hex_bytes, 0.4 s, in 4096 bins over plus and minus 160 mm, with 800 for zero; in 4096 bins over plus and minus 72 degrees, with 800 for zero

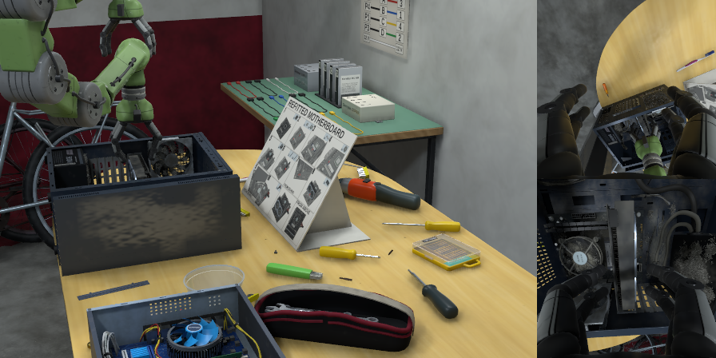R -350 597 1864, -2 100 -3, -96 -3 -27, 56, tips 19 -36 147, 18 36 147, -18 36 147, -18 -36 146. L -399 375 2127, 0 100 0, 99 0 -13, 112, tips 19 64 146, 18 -64 147, -18 -64 146, -18 64 147. Base. Camera 759, -1 34 94, 100 2 0

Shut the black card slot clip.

8F275A78480680581DA7B80086C8008007887FF80078F7FF8008628018008008008008008001BA800800800800800800800800800800800800800800800
